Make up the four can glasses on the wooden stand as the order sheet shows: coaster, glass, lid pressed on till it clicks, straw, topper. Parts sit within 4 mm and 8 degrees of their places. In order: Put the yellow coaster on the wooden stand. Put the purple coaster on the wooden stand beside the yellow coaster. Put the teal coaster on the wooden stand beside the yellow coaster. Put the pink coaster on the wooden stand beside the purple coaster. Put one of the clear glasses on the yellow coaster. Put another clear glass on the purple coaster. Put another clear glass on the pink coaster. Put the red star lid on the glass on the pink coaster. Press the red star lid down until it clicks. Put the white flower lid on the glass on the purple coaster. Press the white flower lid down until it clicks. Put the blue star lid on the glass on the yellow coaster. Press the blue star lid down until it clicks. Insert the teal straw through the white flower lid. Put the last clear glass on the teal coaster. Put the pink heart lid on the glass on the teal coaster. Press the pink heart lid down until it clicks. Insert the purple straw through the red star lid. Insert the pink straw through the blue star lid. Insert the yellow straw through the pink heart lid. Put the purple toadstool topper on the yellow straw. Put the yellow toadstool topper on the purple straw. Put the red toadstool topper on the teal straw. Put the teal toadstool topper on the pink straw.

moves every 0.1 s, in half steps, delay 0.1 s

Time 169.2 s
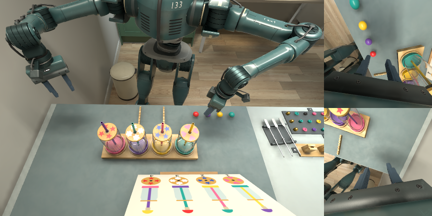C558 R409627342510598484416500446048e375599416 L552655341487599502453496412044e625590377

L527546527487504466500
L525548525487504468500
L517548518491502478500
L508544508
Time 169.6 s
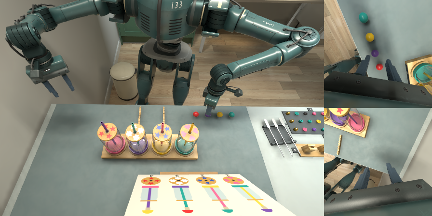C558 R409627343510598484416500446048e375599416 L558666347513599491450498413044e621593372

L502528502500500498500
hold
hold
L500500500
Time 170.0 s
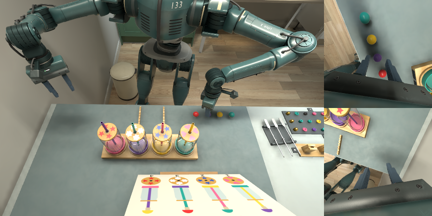C558 R409627343510598484416500446048e375599416 L558670348515598490450499413044e620594371

L500504500
L502518500
L502534500500500500494e492504490
L502538500
L500530498
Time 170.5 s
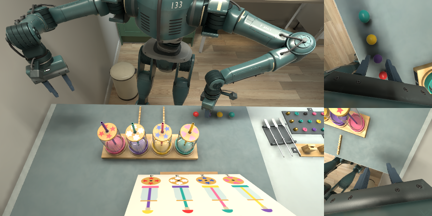C558 R409628343510598484416500446048e375599416 L559675348515598490450499413038e619595370

L500518500
hold
hold
L500498500500500500478
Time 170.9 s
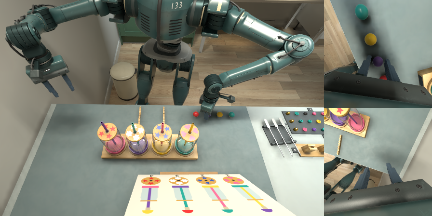C558 R409627343510598484416500446048e375599416 L559679348515598490450499413038e619596369

hold
L500500500
hold
hold
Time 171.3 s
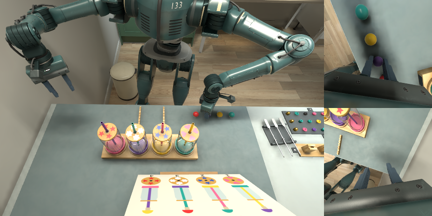C558 R409627343510598484416500446048e375599416 L559678348515598490450499413027e619595369

hold
L500478500500500500490
L498450498
L494422492
L486408484
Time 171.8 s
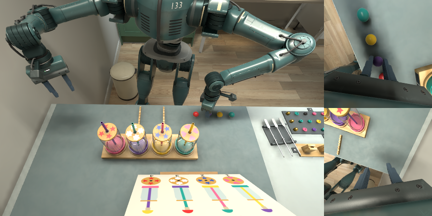C558 R409627342510598484416500446048e375599416 L559673348515598490450499413027e620594370

L475404469
L465410455
L456416445e461460457
L454422441e453456455
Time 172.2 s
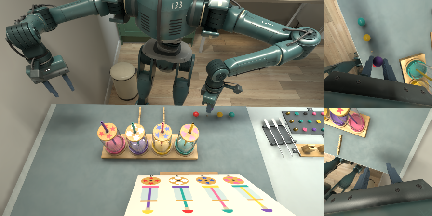C558 R409627343510598484416500446048e375599416 L554654342515598490450499413027e618588368

L452424437e447460456
L450426437
L452426439
L452424439
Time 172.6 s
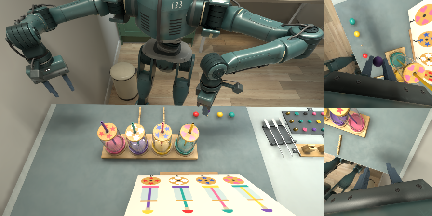C558 R409627343509598484416500446048e375599416 L543637329515598491450499413027e607579358

L452424439
L452426437
L452430437498500498500
L454438441
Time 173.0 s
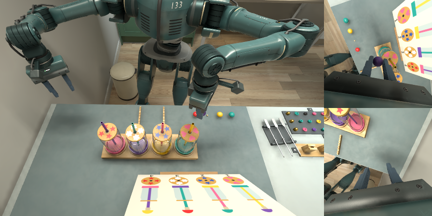C558 R409627343509598484416500446048e375599416 L532619315515598491450500413027e590571350

L467476461
L483514480
L498524492
L500510498
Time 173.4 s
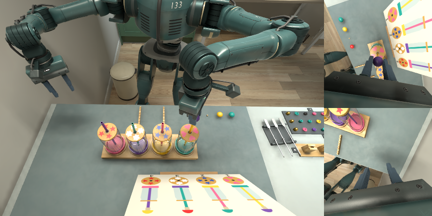C558 R409627343509598484416500446048e375599416 L526615307516598490450500413027e584570348

hold
hold
L502504500
L502508500
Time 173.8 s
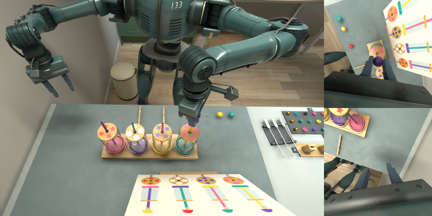C558 R409627343510598484416500446048e375599416 L526616307516598490450499413027e584570348

L500514502
L500516502
L500518500
L500520500
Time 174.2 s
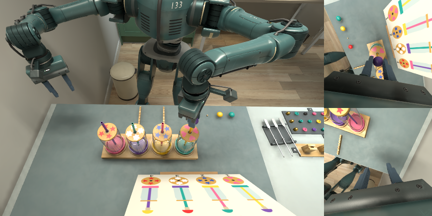C558 R409627343510598484416500446048e375599416 L526618308516598490450499413027e584571347

L500520500
L500516500
L500510500
hold
